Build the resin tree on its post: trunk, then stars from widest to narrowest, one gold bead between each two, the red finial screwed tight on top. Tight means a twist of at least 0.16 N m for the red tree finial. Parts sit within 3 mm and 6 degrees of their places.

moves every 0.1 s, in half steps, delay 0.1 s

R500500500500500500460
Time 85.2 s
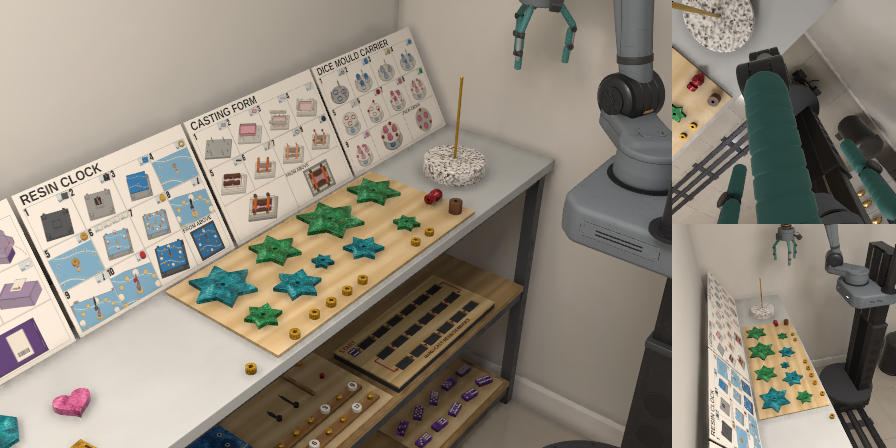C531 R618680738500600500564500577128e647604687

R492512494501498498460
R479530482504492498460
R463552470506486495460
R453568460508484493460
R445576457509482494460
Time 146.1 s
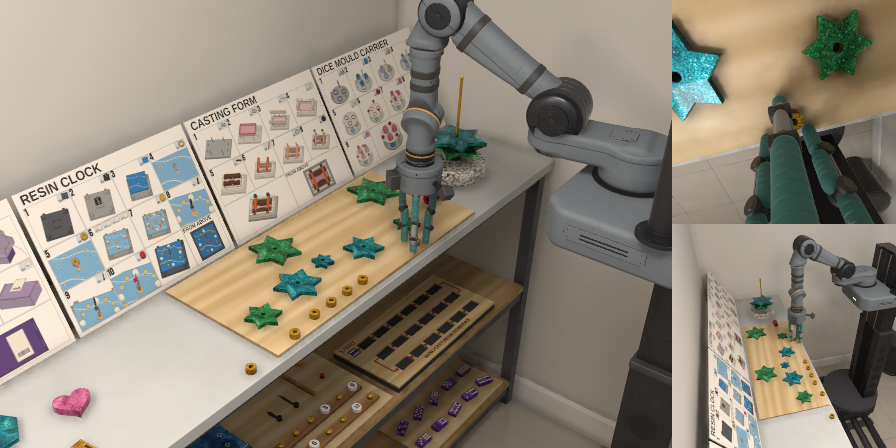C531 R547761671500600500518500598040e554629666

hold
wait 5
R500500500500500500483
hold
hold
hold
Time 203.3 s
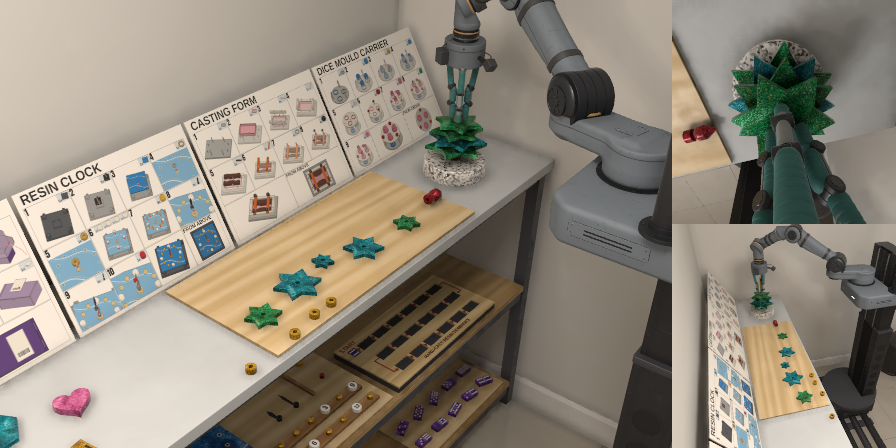C531 R582725764500600500517500598028e600630712

R500490500500500500540
R502486501500500500540
R502480501500500500534
R500474500
R499468494
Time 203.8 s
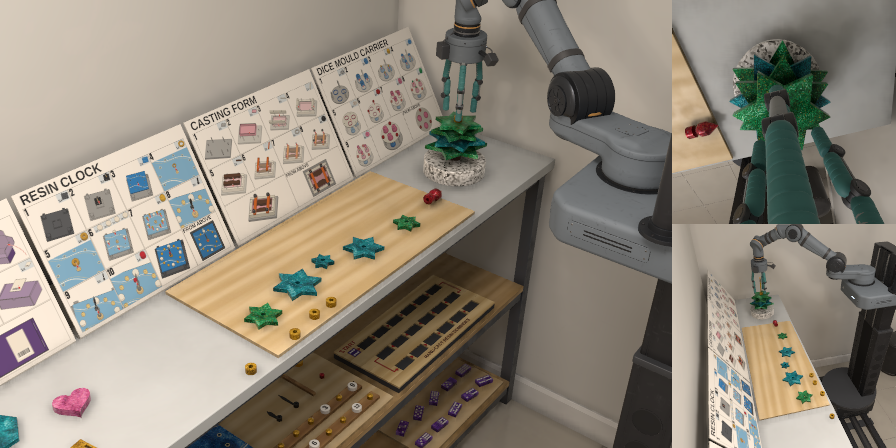C531 R582721764500600500517500598072e601628711

R494470471e493472470
R487478443
R468492419500498500500
R454506408498494499500
R442514407498490499500
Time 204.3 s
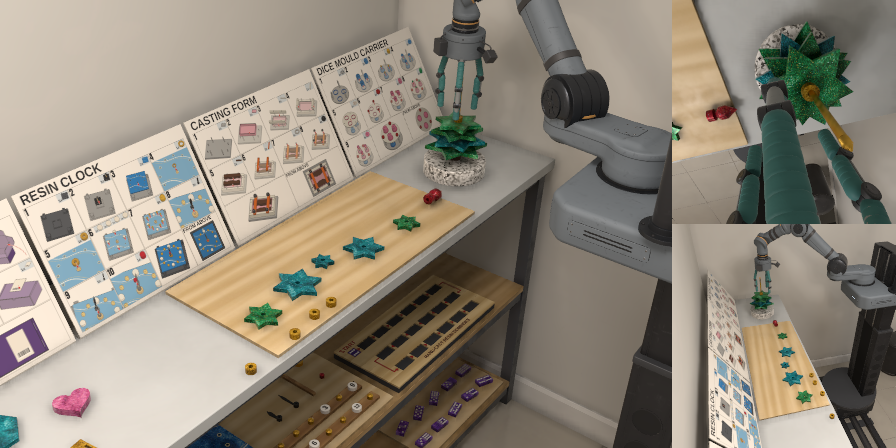C531 R575717748499600501515500599079e596618698

R438518412498490499500
R434520411498490499500
R433520413498490499500
R433520413500490500500
R434518414500490500500
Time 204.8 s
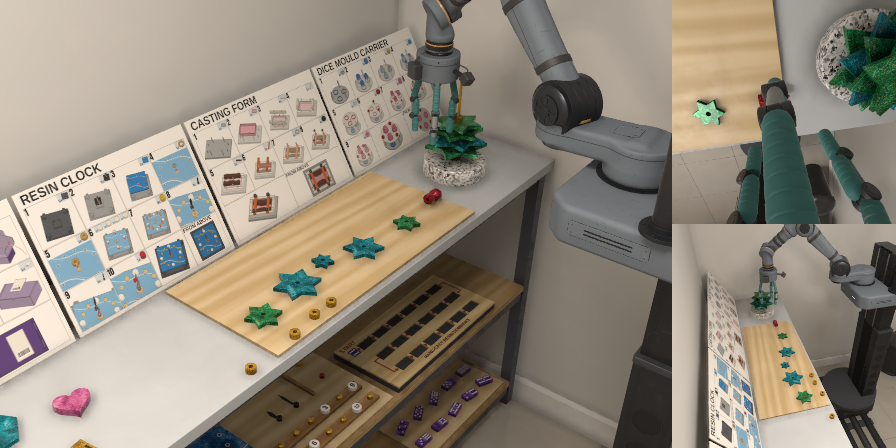C531 R557722725500600501506499600079e585614684

R434518414500488500500
R433518413498488499500
R433520413498490499500
R433520413499490502500
R434520414499490502500
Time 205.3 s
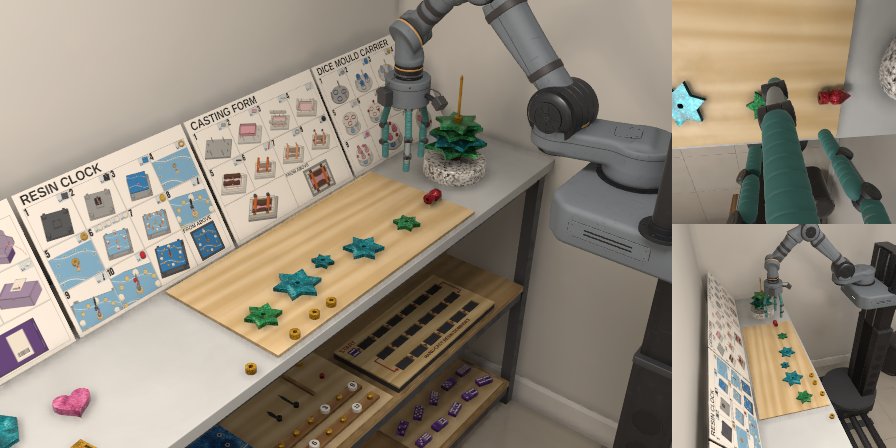C531 R539727702500600500496500600079e572615671

R433520413499488502500
R433520416500488500500
R433520416500490500500
R432518414500490500500
R432518414499490502500
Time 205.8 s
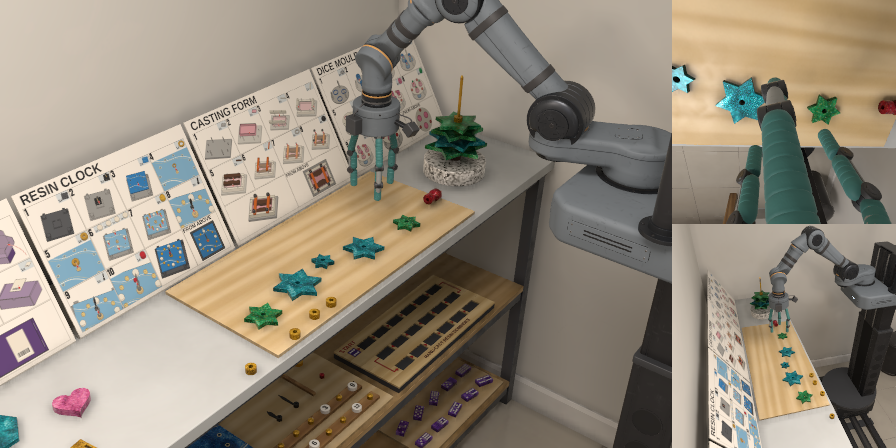C531 R520733678501600500485500599079e559620657

R432520414499488502500
R433520416500488503500
R433520416500490503500
R432520414499490502500
R432520414499488502500
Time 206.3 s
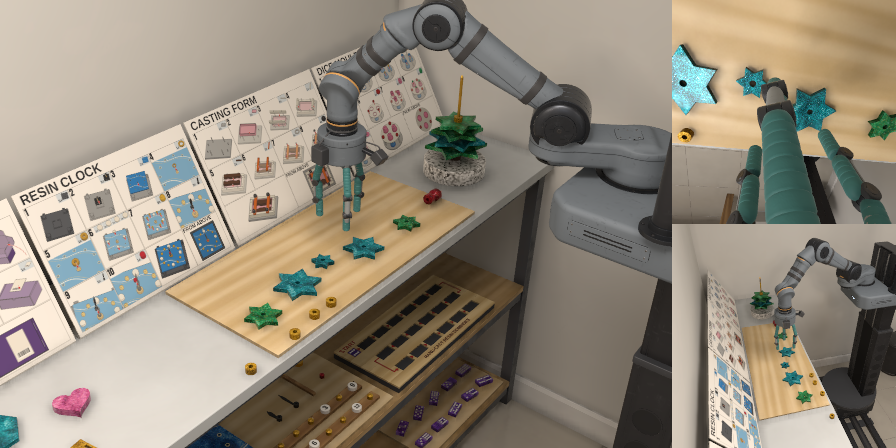C531 R501738655500600500476500597079e547630643

R432520417499488502500
R432520417499490502500
R437518421500490503500
R451514439500492503500
R465510459
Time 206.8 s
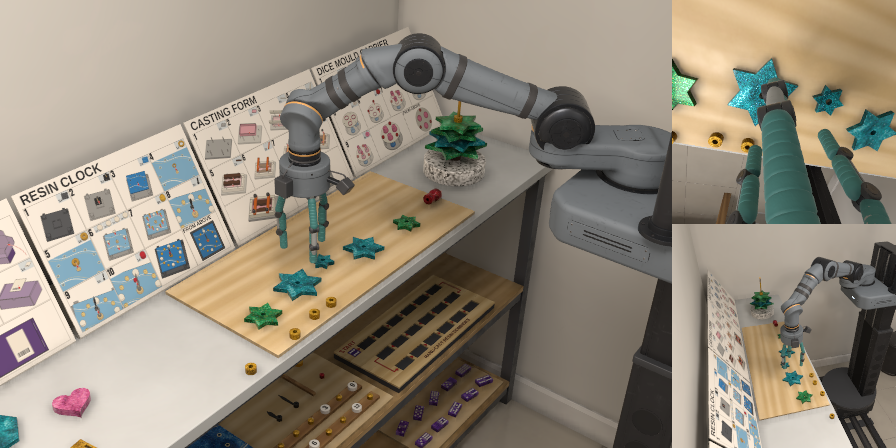C531 R485743634500600500467500594079e538645629

R482504481499498502500
hold
hold
hold
hold
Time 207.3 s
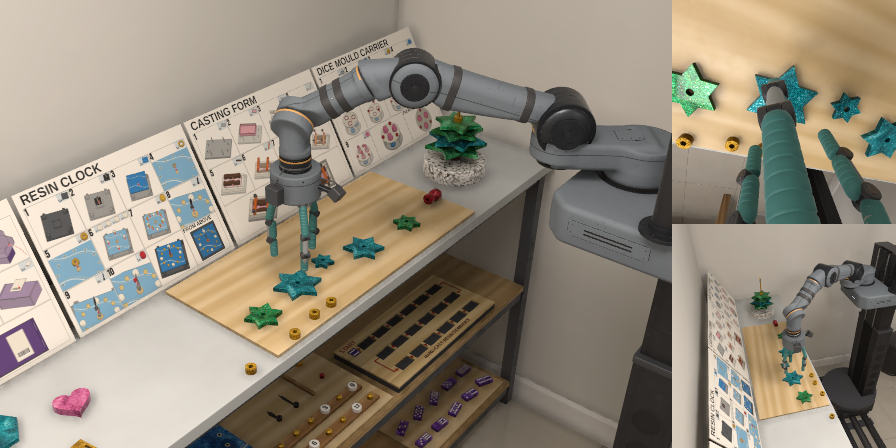C531 R482744632500600500466500594079e537648628

hold
R499502502
hold
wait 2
R502520501
R503542502
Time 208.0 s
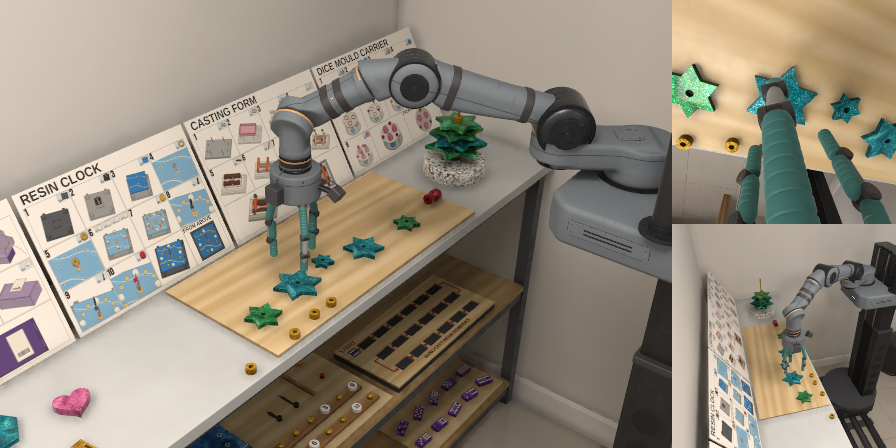C531 R482744632500600500466500594079e537649628

R502558501
R499560502
R500550500
R500536500
R497524500
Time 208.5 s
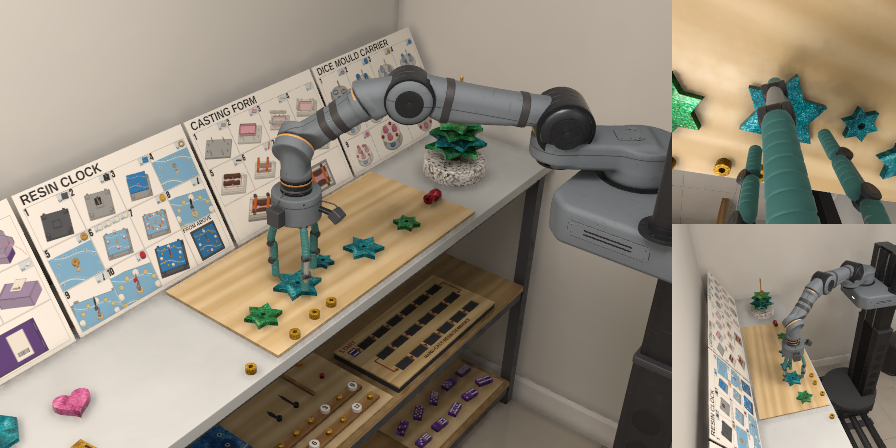C531 R483758632500600500466500594079e535658629

R500516500
R500508500
hold
hold
hold
hold
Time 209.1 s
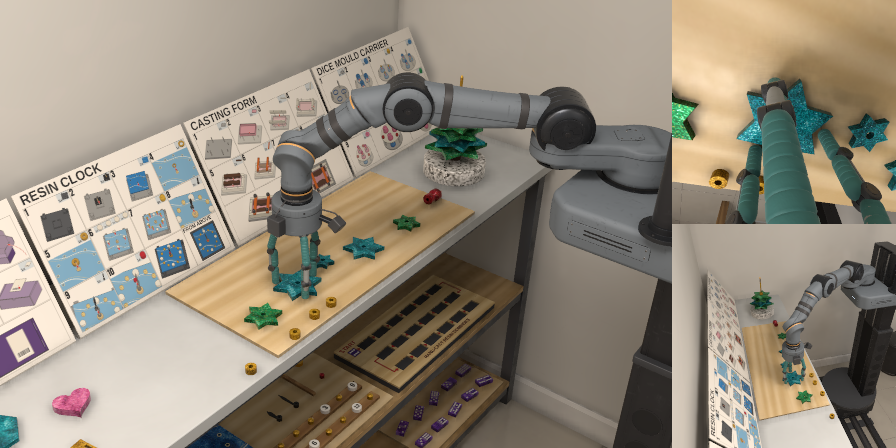C531 R483761632500600500466500594079e535660629

hold
R501500498
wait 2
R500500500
hold
R500500500500498500483
hold
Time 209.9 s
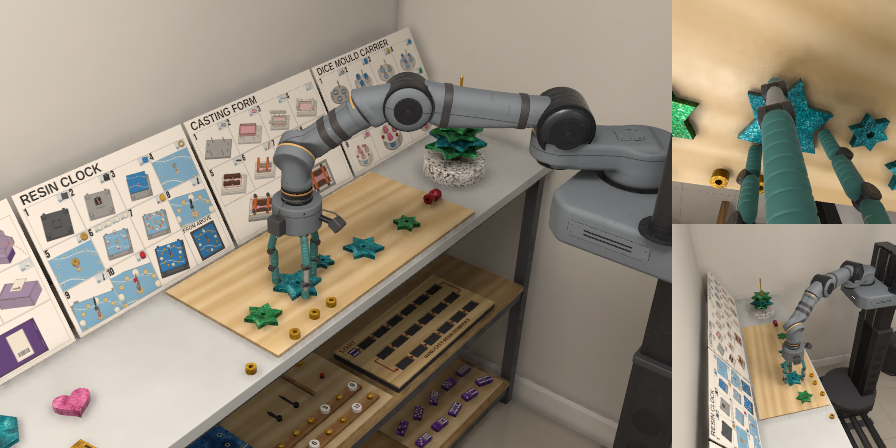C531 R483761632500600500465500594077e535660628

R500500500500500500500
hold
hold
hold
R502488504500500500494
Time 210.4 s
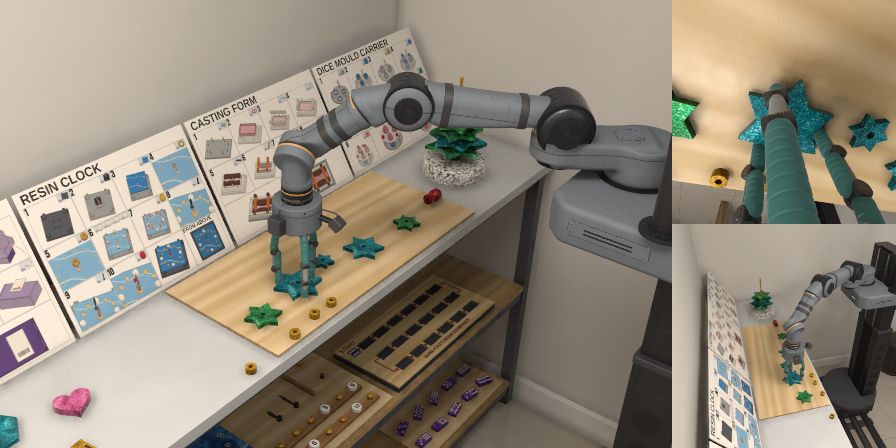C531 R483761632500600500465500594066e535660628

R507466508
R519448524500502500500
R539440551500504500500e519422524
R554442572500506497500
R558446576500506497500
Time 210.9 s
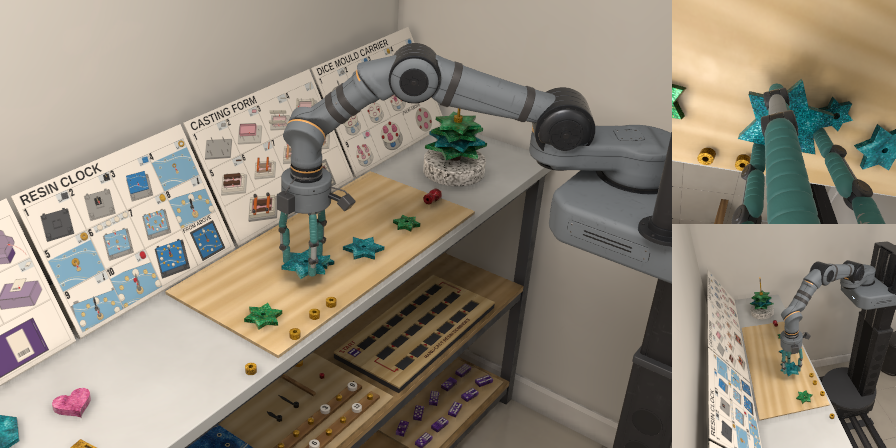C531 R490749642499600500468500595066e540642634

R559450579501504498500
R559452581501504498500
R560452580500506497500
R560454580500506497500
R558454580500506497500
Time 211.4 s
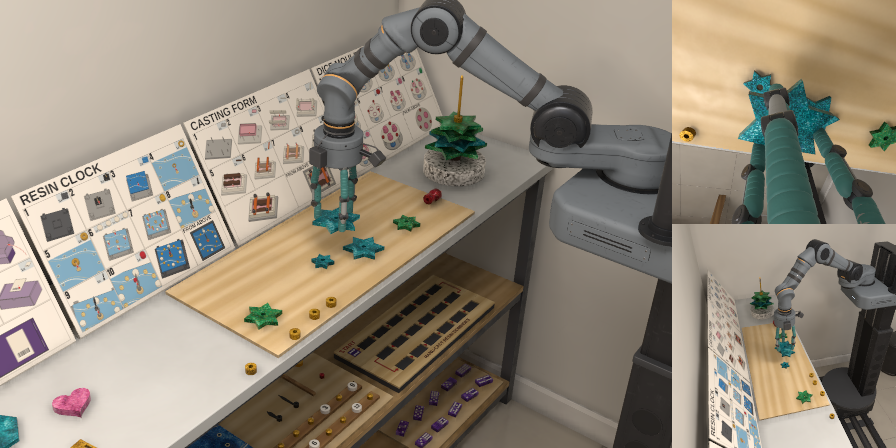C531 R506735663498600500472500596066e551626647

R558454580500506497500
R559454581500506497500
R560456580501506498500
R559456581501506498500
R558456580
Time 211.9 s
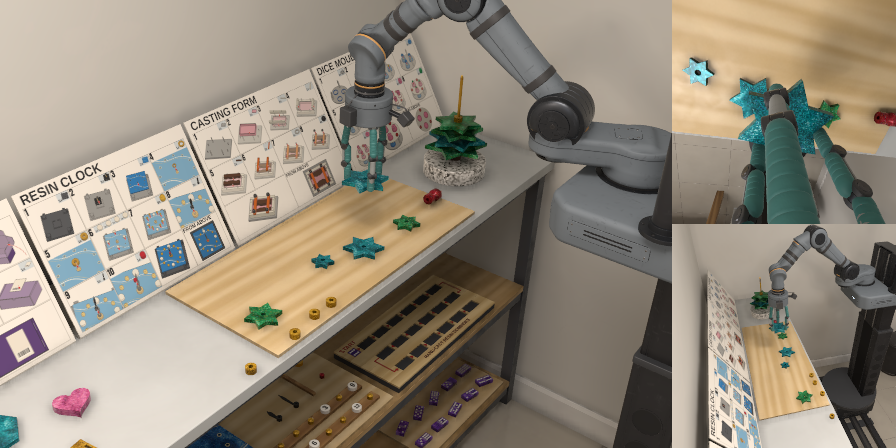C531 R522723685499600500477499597066e565616659

R558456580500504497500
R559456581498506499500
R558456583500506500500
R558456580500506500500
R558456580501506498500
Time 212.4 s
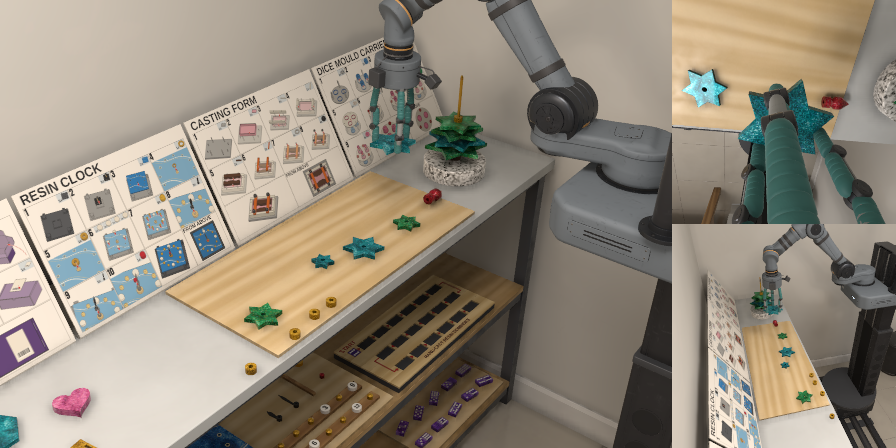C531 R539711707499600500482500598066e578611670

R558458580501506498500
R558458580
R558458580500504500500
R559458581500506500500
R559458581500506500500
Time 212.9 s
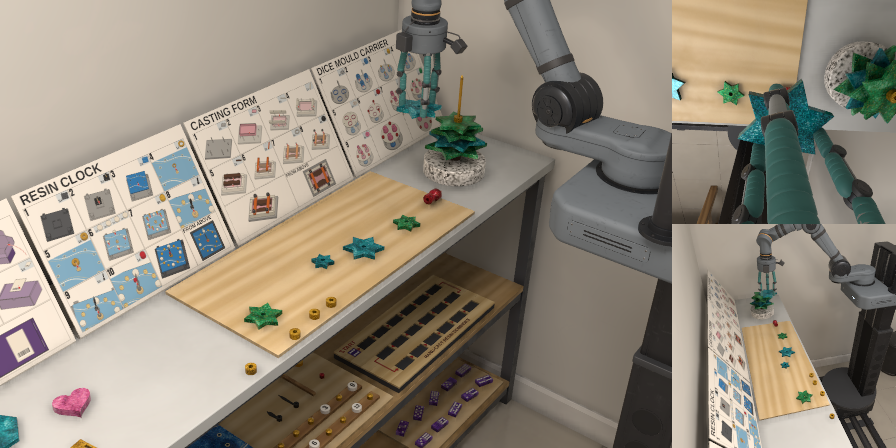C531 R555699728499600500487500599066e589610682

R558458580500506500500
R556460579501506498500
R549466569
R536476549500502500500
R520486527500502500500
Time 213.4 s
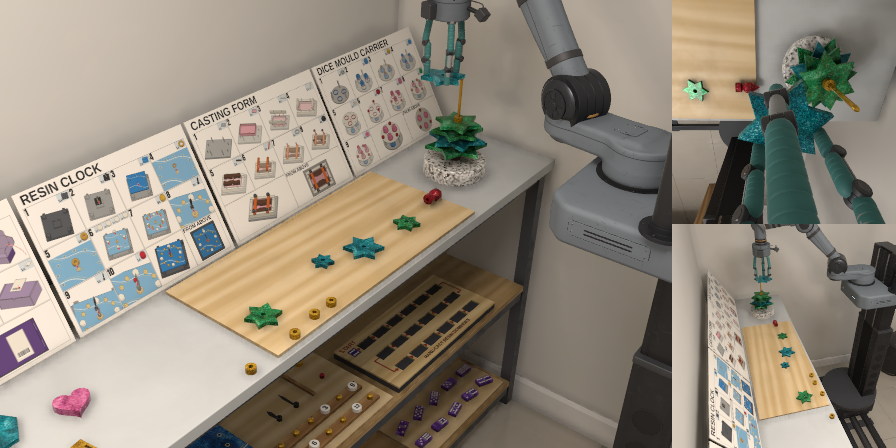C531 R569689747500600500491500600066e597614694

R507494510
hold
hold
hold
R516502522
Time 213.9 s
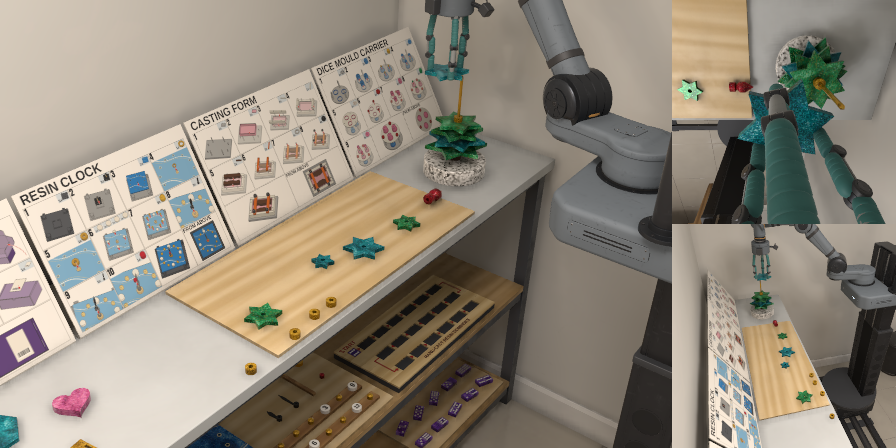C531 R570689748500600500491500600066e597614695

R529504544
R542508561
R547510567
R539514554
R525518536
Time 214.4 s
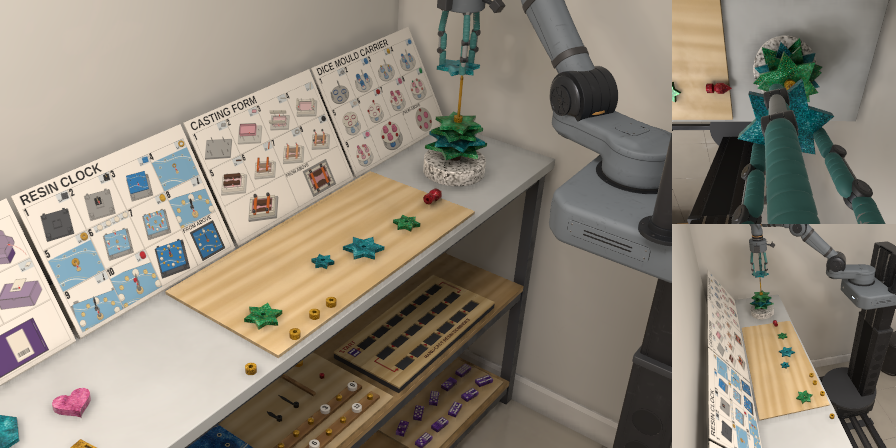C531 R580691762500600499492501600066e603622708

R510522517
R500522503
R498524499
R500526500
R500538500
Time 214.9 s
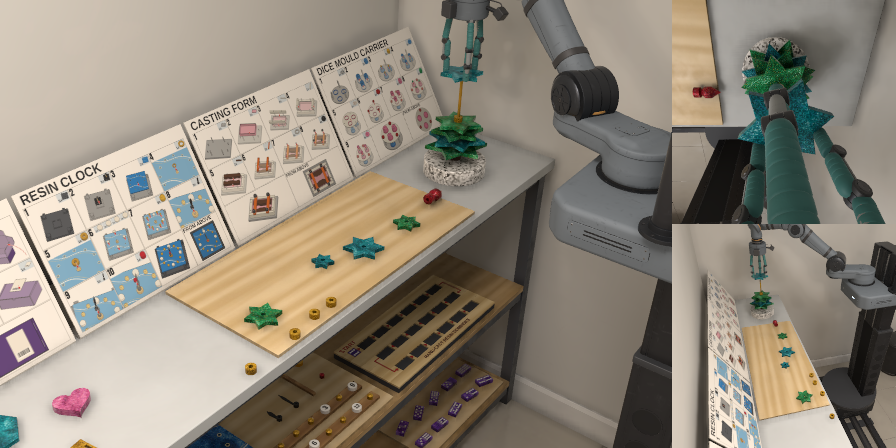C531 R581698764500600500491500600066e603624709

R500554500
R500574500e487516500
R500584500
R500576500
R500560500
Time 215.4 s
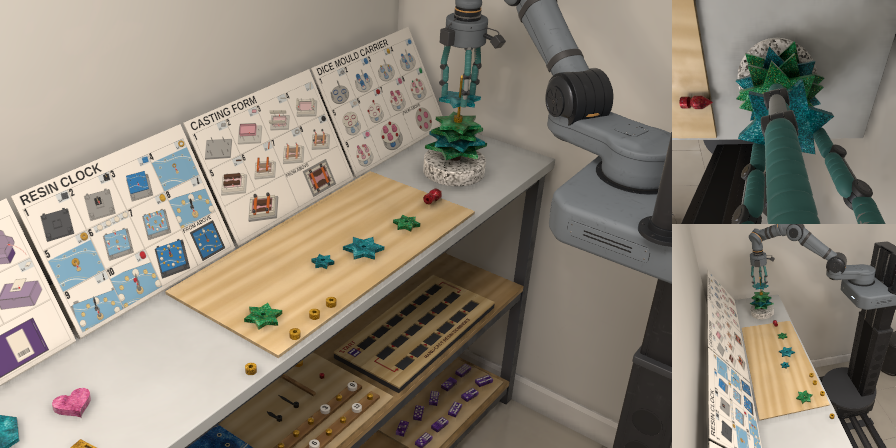C531 R581717764500600500491500600066e600628710

R503540500
R500522500
R500510500
hold
hold
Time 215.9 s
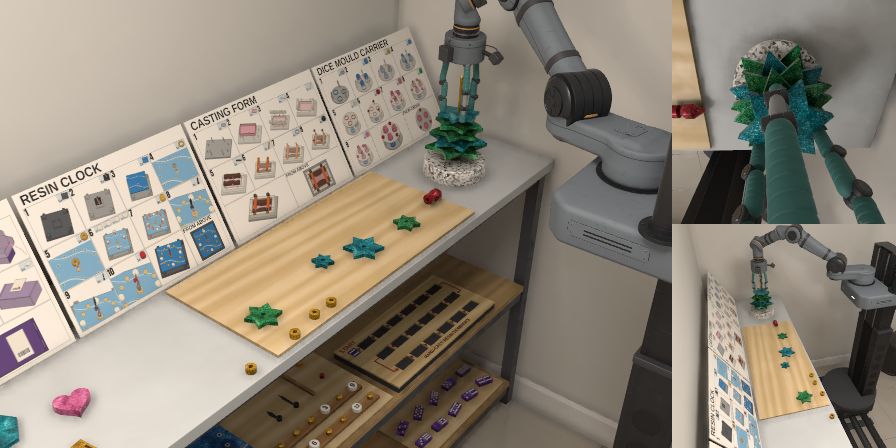C531 R582723764500600500491500600066e600630711

hold
hold
R500500500500500500512
hold
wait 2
R500490500
